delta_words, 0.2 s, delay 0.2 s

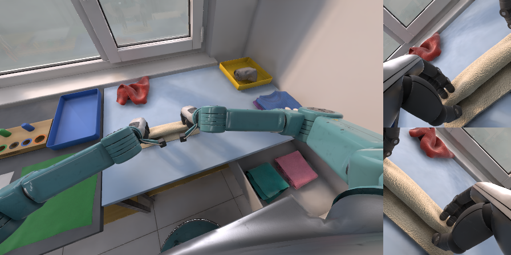R -18 464 340, -10 99 10, -39 -13 91, 24, tips 15 27 124, 21 66 125, 4 66 125. L -176 465 288, 0 99 15, 29 14 -95, 24, tips 15 -27 124, 22 -66 125, 4 -66 125. Base. Head -20 54. Camera 1203, 0 81 58, 100 0 0

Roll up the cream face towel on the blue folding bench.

R left 5 up 23 away 16 tipnear 11 tipright 5 close 1t500500500i500499500m500500500 L down 1 tipaway 0 open 1t500500500i500500501m500500500
